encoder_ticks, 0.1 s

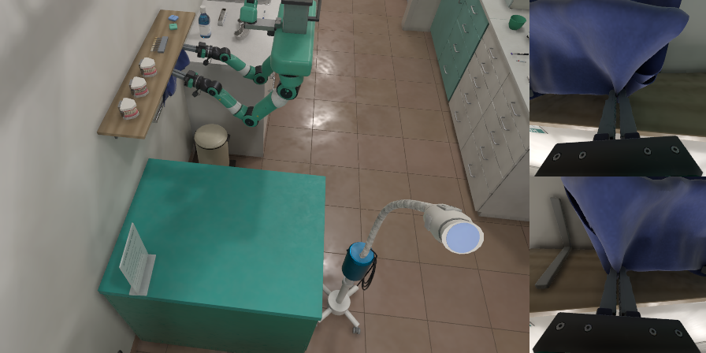R joints -9 30 103 1 -29 -1, 602 -105 1295, 96 16 24, -16 99 0, 3. L joints -9 30 104 0 -30 0, 603 103 1295, 96 -16 23, 16 99 0, 5. Torso joints 349. Base. Camera -36 1645 2534, 6 -61 -79, -99 -12 2
1949,2389,3225,2059,1715,2038,3,1946,2392,3227,2054,1703,2043,5,349,0,0,2048

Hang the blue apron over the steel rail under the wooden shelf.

1949,2421,3163,2054,1747,2042,0,1951,2422,3166,2060,1738,2039,4,349,0,0,2048
